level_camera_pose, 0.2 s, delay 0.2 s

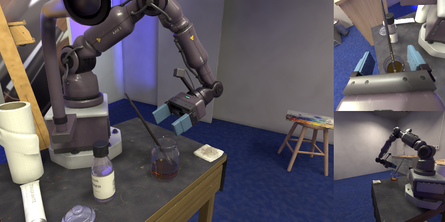R 7 237 549, -75 39 -54, -59 0 81, 81. Camera 408, 1 35 94, 100 -3 0
R502559387425539446441500581081

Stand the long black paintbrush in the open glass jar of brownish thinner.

R510545393425539446441500581094
